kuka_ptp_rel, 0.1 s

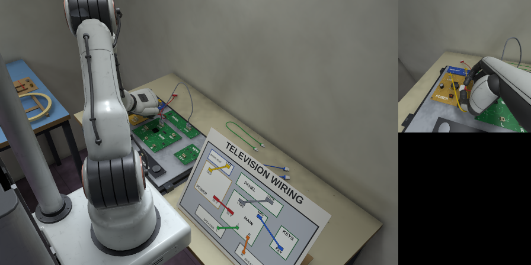R joints -63 37 121 58 -37 33, 402 531 75, 5 52 -85, 100 -6 2, 7, tips 25 47 155, 25 85 158, 9 64 89, -15 61 80, -31 60 72. Torso joints 585. Base. Camera -111 -494 967, 47 58 -67, 78 -63 0

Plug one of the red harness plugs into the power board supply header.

PTP_REL {A1 0.03, A2 0.95, A3 -0.12, A4 -1.16, A5 -0.40, A6 1.09}
GRIP(0.0)
